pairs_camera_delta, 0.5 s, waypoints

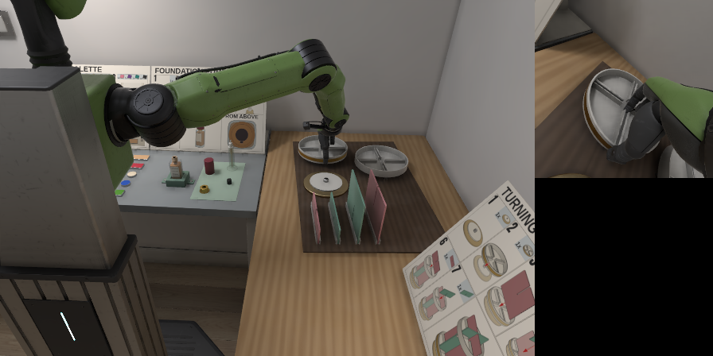R 193 -83 1265, 7 83 55, 2 -55 83, 44, tips 15 5 125, 15 85 125, 6 44 65, -10 41 57. Base. Camera 670, 0 -83 -55

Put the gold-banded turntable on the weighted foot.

position x=+0 y=-39 z=-26 rotation rx=-0.2 ry=+0.0 rz=-0.1 grip=-14 thumb thumb_x=+2 thumb_y=+22 thumb_z=-1 index index_x=+2 index_y=-22 index_z=-2 middle middle_x=+0 middle_y=+1 middle_z=-2 ring ring_x=+0 ring_y=+2 ring_z=-2 | base forward=+0 left=+0 turn_left=+0.0
